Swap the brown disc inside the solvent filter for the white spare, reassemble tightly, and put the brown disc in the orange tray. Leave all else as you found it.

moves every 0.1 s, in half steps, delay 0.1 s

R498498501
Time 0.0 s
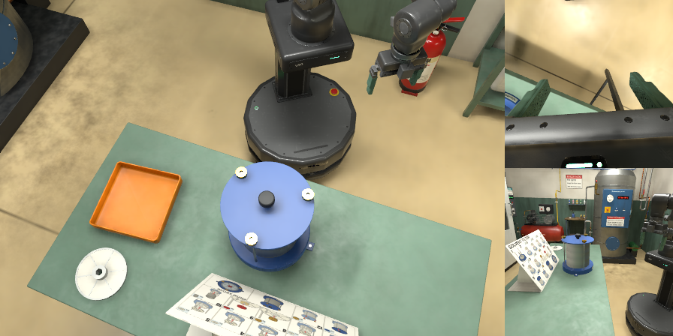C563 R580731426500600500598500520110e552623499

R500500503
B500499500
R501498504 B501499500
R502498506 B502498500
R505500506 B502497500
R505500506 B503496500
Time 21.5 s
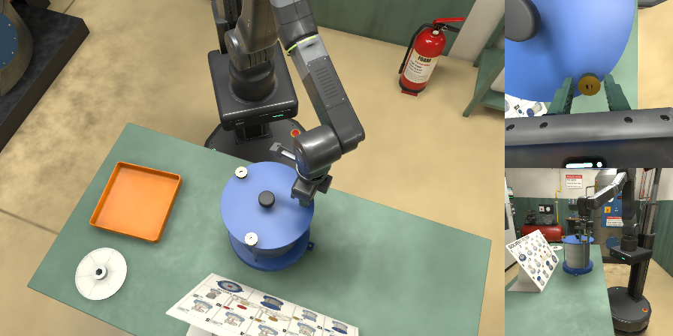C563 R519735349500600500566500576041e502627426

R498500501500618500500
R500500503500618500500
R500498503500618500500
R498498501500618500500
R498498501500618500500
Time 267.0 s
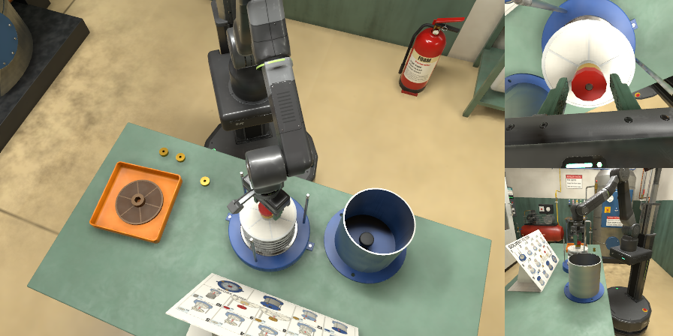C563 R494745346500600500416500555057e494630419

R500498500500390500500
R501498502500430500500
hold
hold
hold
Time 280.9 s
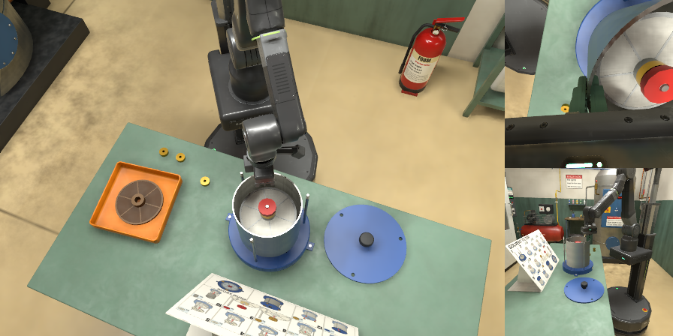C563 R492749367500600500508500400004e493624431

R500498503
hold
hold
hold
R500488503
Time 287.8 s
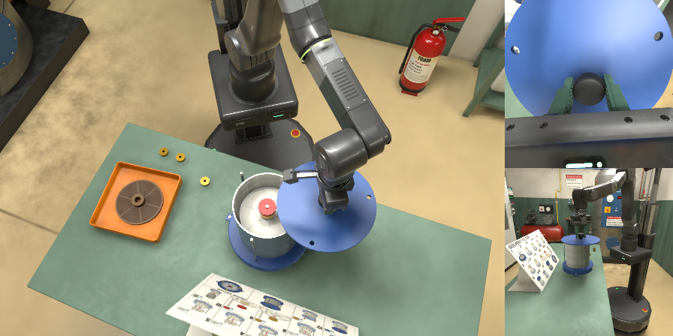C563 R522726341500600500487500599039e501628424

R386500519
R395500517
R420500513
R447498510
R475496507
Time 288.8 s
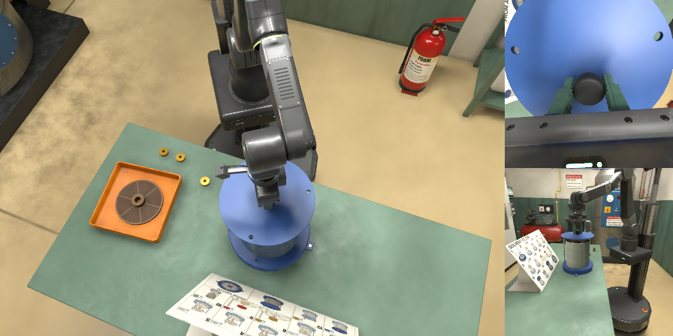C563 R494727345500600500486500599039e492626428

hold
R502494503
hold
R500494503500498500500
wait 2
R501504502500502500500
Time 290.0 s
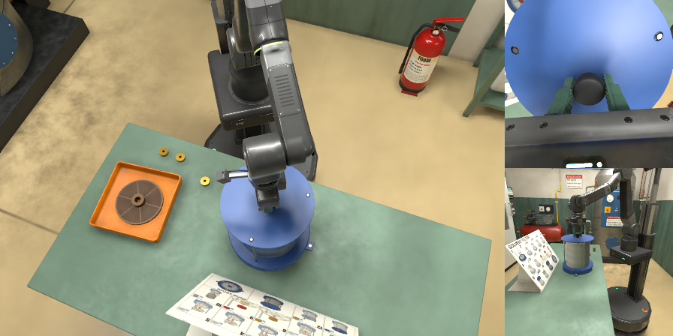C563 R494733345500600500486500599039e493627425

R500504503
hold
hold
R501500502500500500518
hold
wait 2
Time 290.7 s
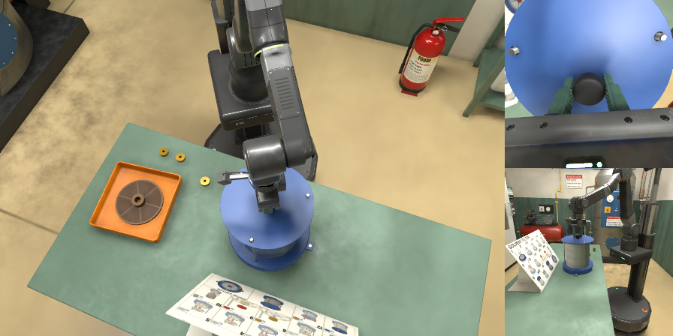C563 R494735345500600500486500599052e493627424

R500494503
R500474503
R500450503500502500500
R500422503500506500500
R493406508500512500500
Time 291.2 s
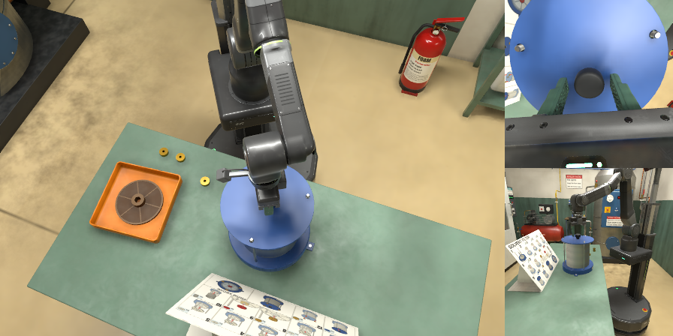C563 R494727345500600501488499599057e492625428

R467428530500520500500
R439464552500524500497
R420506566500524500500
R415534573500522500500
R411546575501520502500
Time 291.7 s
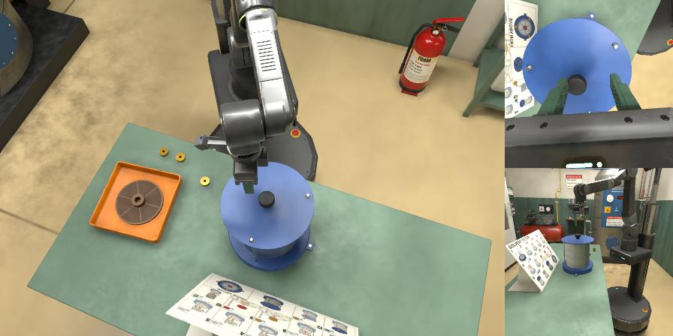C563 R480717356501600500507500600057e486621442

R411546575501520502500
R413548574501520502500
R414546575498520501500
R411546575500520503500
R411546575501520502497
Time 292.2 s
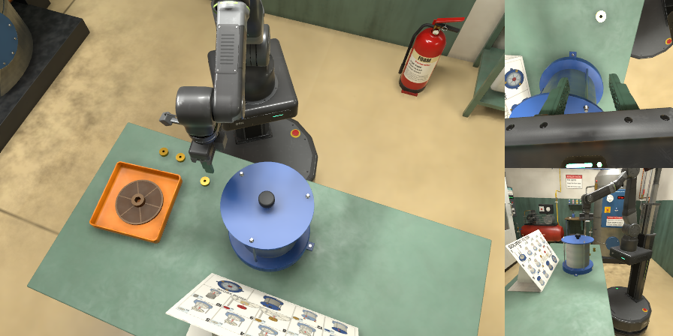C563 R456730376501600500526500597054e481620449

R413548574501520502500
R413548574501520502496
R413548574501520502500
R412548572501520502497
R412550572500520503500
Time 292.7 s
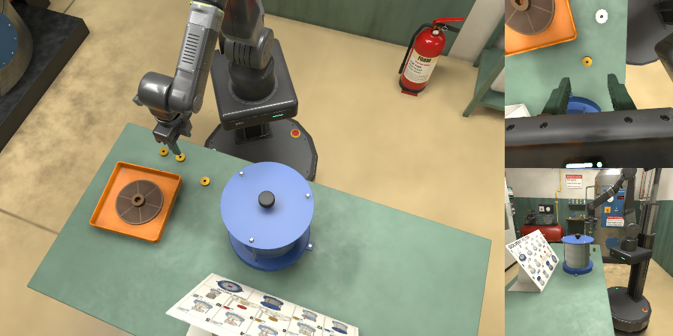C563 R432744396501600500544499590049e473621446

R415554570500520503500
R424568565501522502500
R436584554501524502500
R453598538501522502497
R471602525501520502497
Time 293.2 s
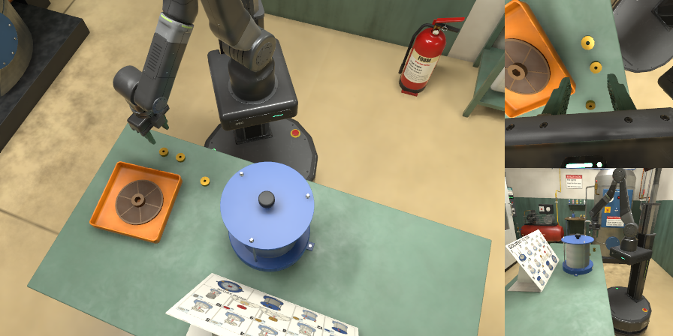C563 R411762413501600500562500579046e453627435

R486584511501516502500
R497558502501510502500
R501528502
hold
hold
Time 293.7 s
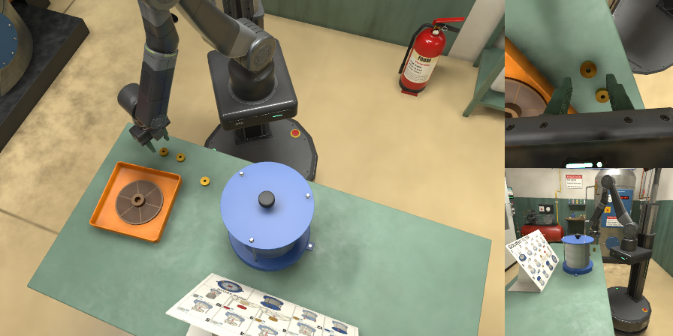C563 R408779415501600500569499572046e443635426

hold
hold
hold
R503500498
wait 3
R501518502
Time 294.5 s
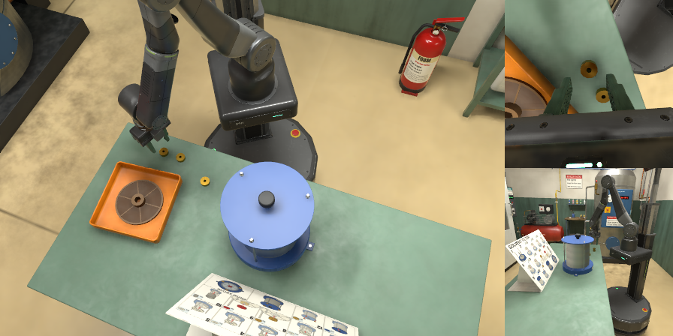C563 R409779415501600500569499572046e443635425

R501538502
R500548500
R503548500
R503540500
R501528502
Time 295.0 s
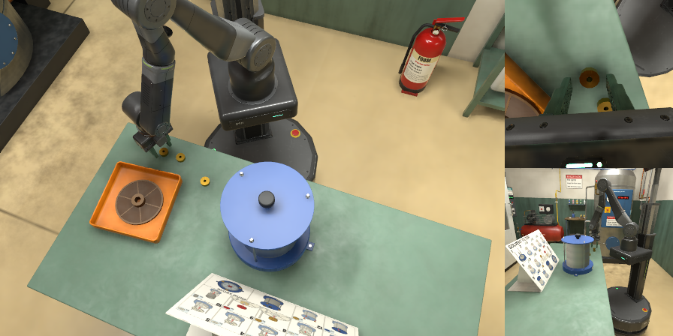C563 R409790415501600501569499572046e435643417

R501514502
hold
hold
R501500502498500501468
hold
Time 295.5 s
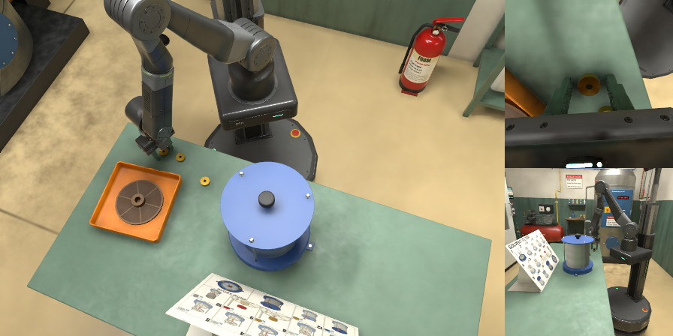C563 R409793415500600500569500572046e433645416

hold
hold
hold
hold
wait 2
R502474499500498500500
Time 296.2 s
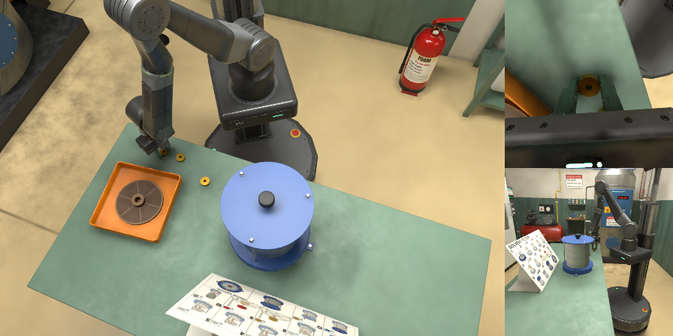C563 R409793415500600500569500572029e433645416

R505448496500492500500
R518424481500476500500
R534410462500462500500
R544402446500454500500
R550404440500450500500
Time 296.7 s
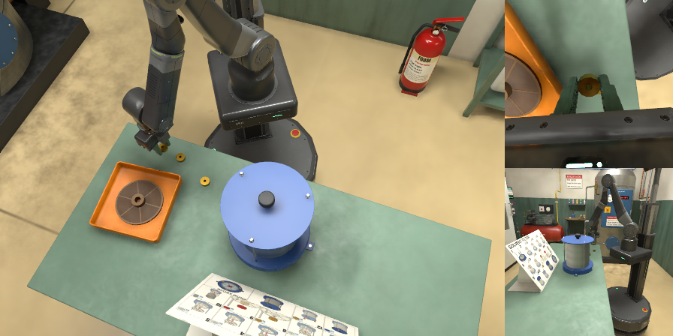C563 R415772407500600500549500587029e452631427

R551406438500450500500
R550404437500450500500
R550404437500450497500
R553404437500450497500
R553406437499450498500
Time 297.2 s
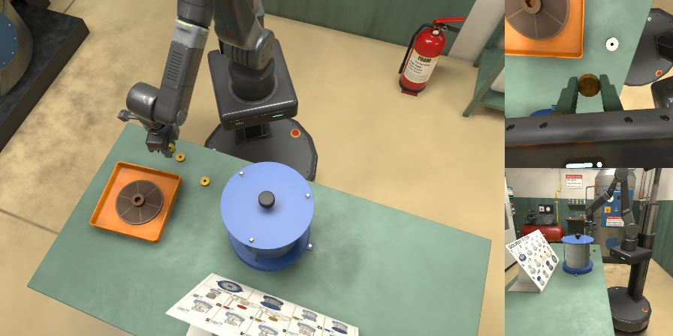C563 R428746391500600501503499600029e471622440

R552406436499450498500
R550408434500448500500
R555412430500448500500
R562426423499446498500
R567444416500444497500
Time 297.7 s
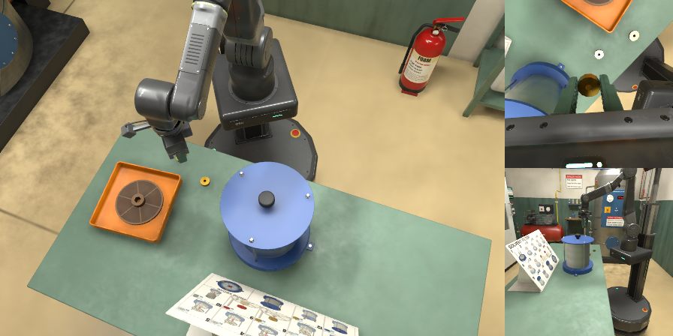C563 R443723372499600500456500590029e479620446

R574468409502442499500
R577488403499442498500
R577508403499446498500
R575524407499448498500
R575532407499450498500
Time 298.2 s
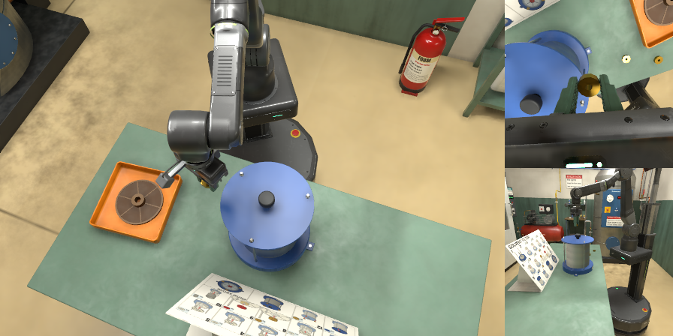C563 R464721347500600501417499555029e483625429

R575534407499450498500
R572536410497452500500
R567534416497456500500
R552526436499466498500
R533516457499478498500
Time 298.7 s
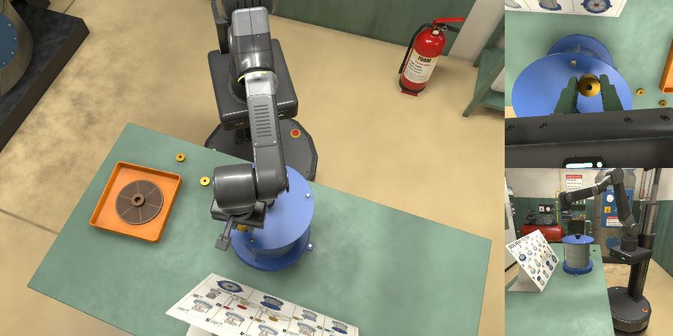C563 R482729324499600501401499517029e490634409

R515508481499488498500
R504502495
hold
hold
hold
hold
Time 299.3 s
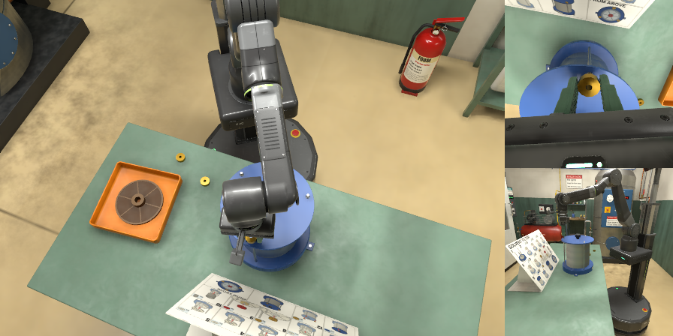C563 R484730321500600500401500511029e491636407

R500498503
R498498504
hold
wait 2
R501508502
R501520502
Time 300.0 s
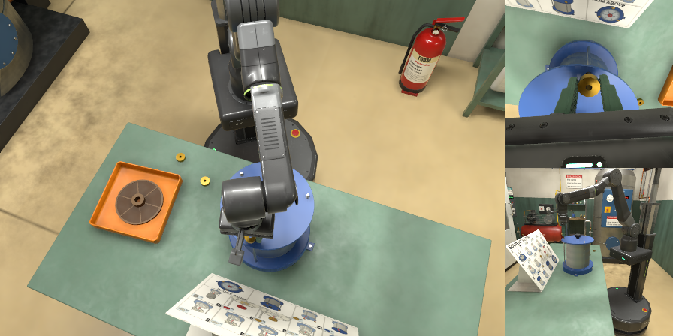C563 R484731322500600500401500511029e491636407

R501522502
R500516500
R501508502
R501502502
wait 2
R501502502498550501500
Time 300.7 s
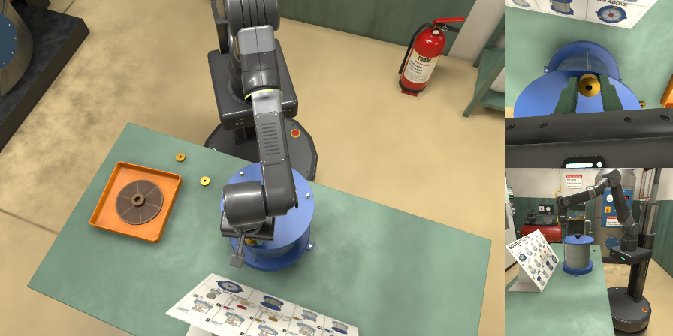C563 R484735322500600500401500511029e491637405

R501502502498600501500
R501502502500618500500
R501502502500620500500
R501502502500620500500
R503502500500620500500
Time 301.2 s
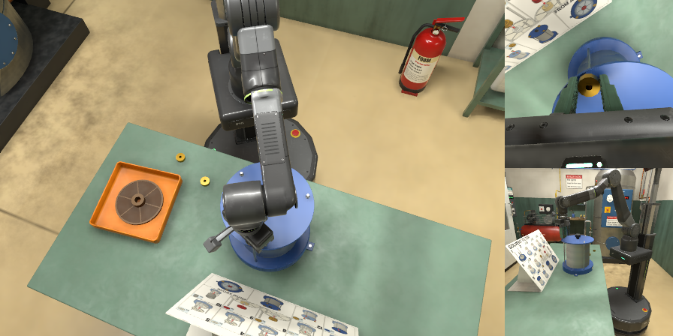C563 R484735322500600500449500586029e491637405

R503502500500620500500
R503500500500620500500
R503500500500620500500
R502500499500620500500
R502500499500620500500
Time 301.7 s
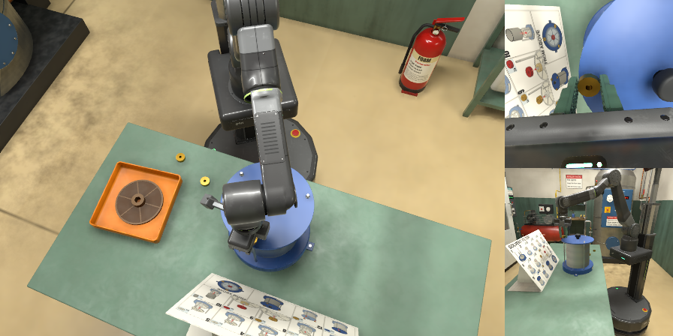C563 R484735322500600500554500584029e491637406

R502500499500620500500
R502500499500620500500
R502500499500622500500
R502500499500622500500
R500500497500620500500
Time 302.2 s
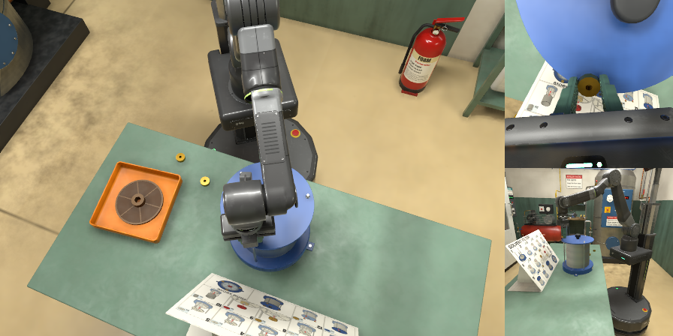C563 R484735322500600500599500487029e491637405

R500500497498620501500
R500500497498620501500
R500500497498620501500
R499500498498620501500
R499498498500620500500
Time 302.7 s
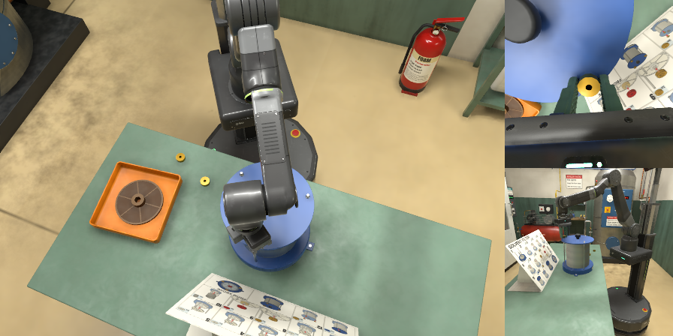C563 R484735322500600500532500405029e491637405

R499498498500620500500
R499498498498620501500
R500498500500620500500
R500498500500620500500
R500498500501612502514
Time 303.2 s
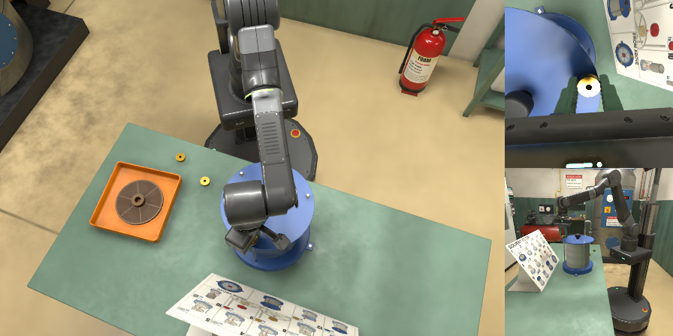C563 R484735322500600500429500429029e491637405

R500498500500572500512
hold
R500498503
R500498503500492500500
R500498503500452500500
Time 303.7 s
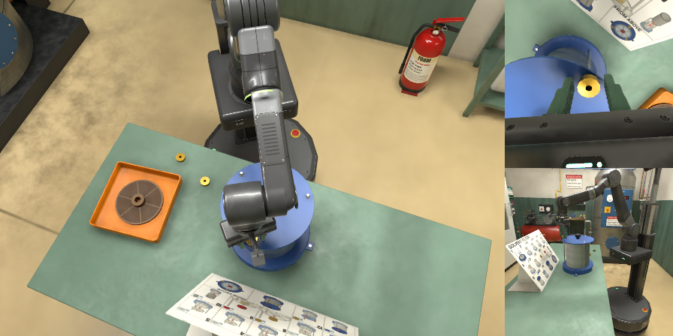C563 R484735321500600500407500464041e491637405

R499498506500408500500
R499498506500388500500
R500498503500384500500
R501500502500382500500
R501500502500382500500
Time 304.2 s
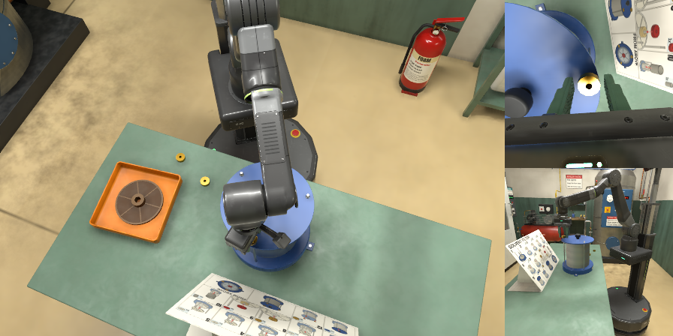C563 R484735322500600500469500405041e491637406

R500500503500382500500
R500498503500382500500
R500498503500384500500
R501498502500384500500
R501498502500382500500
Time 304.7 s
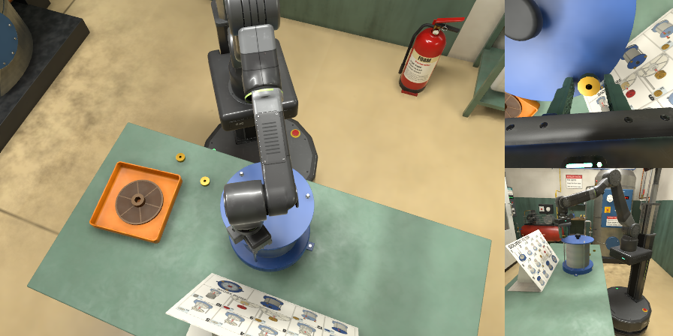C563 R484735322500600500571500430041e491637406

R501498502500382500500
R500500503502384499500
R498500501502384499500
R498498501500382500500
R500498503500382500500
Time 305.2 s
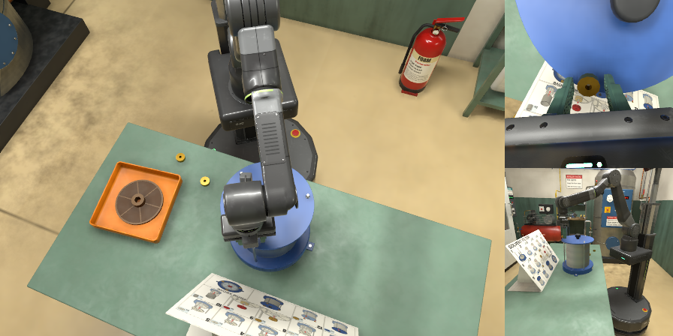C563 R484735322500600501595500532041e491637405

R501498502500384500500
R501498502500384500475
R500498503499382498500
R500498503499390498500
R500498503500432500500
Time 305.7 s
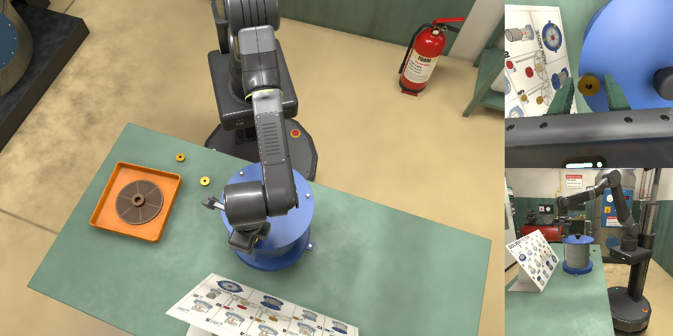C563 R484735322500600500514500599041e491637406

hold
hold
R501500502500500500500
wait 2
R501500502500548500500
R501500502500598500500
